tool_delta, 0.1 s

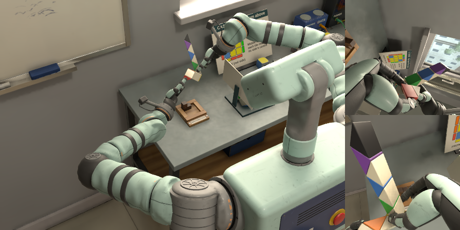R 92 842 1063, -66 59 -47, 7 66 75, 12, tips 12 22 105, 13 55 105, 5 38 52. L 40 838 1000, 61 -65 45, -7 -61 -79, 12, tips 12 -21 104, 13 -55 106, 5 -38 53. Base. Camera 1850, 0 71 71, 100 0 0

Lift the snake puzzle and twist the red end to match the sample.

R494492501511499509488t501512497i502487496m500500500 L496509501493501504488t503488497i502512496m500500500 B500500500
